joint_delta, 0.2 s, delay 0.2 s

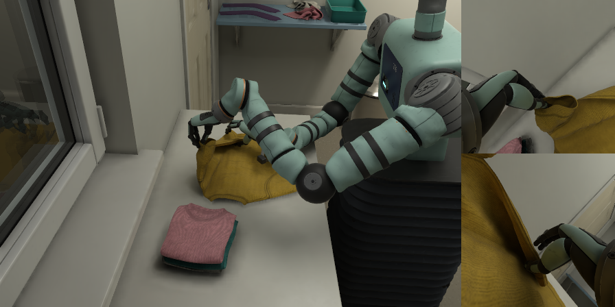R joints 29 3 -45 88 -32 -107 115, 529 -85 836, 61 -39 -69, 58 -38 72, 35, tips 12 15 104, 18 63 105, 3 64 105. L joints 55 23 -30 94 47 -105 78, 611 95 929, 14 0 -99, -99 -1 -14, 0, tips 11 -31 106, 16 -40 105, 5 -38 106. Torso joints 231. Base. Camera 450 1002 1542, 6 -81 -58, -100 -8 1

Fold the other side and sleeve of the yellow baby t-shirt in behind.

R490508499520499498494500t500500500i500499500m500500500 L500500500500500500500501t503477492i501511495m499506496 B500500500
